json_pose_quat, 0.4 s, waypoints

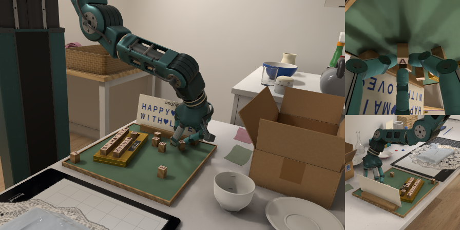R 455 172 41, -44 17 -88, -72 -65 23, 17, tips 0 -17 152, 15 9 153, -13 8 152. Base. Camera 923 -443 399, -60 72 -35, 75 65 8
{"arm": {"position": [0.455, 0.172, 0.041], "rotation": [0.018, 0.877, -0.417, -0.241], "gripper": 0.017, "thumb": [0.000, -0.017, 0.152], "index": [0.015, 0.009, 0.153], "middle": [-0.013, 0.008, 0.152]}, "base": [0.000, 0.000, 0.000]}

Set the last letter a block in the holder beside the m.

{"arm": {"position": [0.455, 0.160, 0.048], "rotation": [0.028, 0.890, -0.387, -0.240], "gripper": 0.000, "thumb": [0.000, -0.011, 0.150], "index": [0.008, 0.004, 0.149], "middle": [-0.008, 0.005, 0.149]}}
